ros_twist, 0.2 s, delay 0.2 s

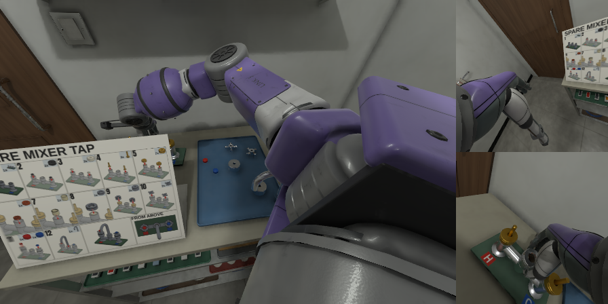R 639 -328 90, 0 1 -100, 76 -64 0, 35, tips 15 22 124, 24 72 125, 6 72 125, -10 40 63. L 401 291 319, 0 0 -100, -100 0 0, 96, tips 15 12 123, 21 -106 124, 4 -106 125, -13 -107 122. Base. Head -60 43. Camera 123 -72 484, 37 -64 -68, -86 -51 0

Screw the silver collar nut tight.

right_twist: {linear: {x: 0.005, y: -0.004, z: 0.000}, angular: {x: -0.03, y: 0.01, z: -1.70}}
right_gripper: {position: 0.021}
right_thumb: {thumb_x: -0.008, thumb_y: -0.080, thumb_z: 0.020}
right_index: {index_x: 0.002, index_y: 0.040, index_z: 0.004}
right_middle: {middle_x: 0.002, middle_y: 0.042, middle_z: 0.009}
right_ring: {ring_x: 0.000, ring_y: 0.000, ring_z: 0.010}
left_twist: {linear: {x: 0.000, y: 0.000, z: 0.000}, angular: {x: 0.00, y: 0.00, z: 0.00}}
left_gripper: {position: 0.096}
left_thumb: {thumb_x: 0.000, thumb_y: 0.000, thumb_z: 0.000}
left_index: {index_x: 0.000, index_y: 0.000, index_z: 0.000}
left_middle: {middle_x: 0.000, middle_y: 0.000, middle_z: 0.000}
left_ring: {ring_x: 0.000, ring_y: 0.000, ring_z: 0.000}
cmd_vel: {linear: {x: 0.000, y: 0.000}, angular: {z: 0.00}}
head: {pan: 0.00, tilt: 0.00}
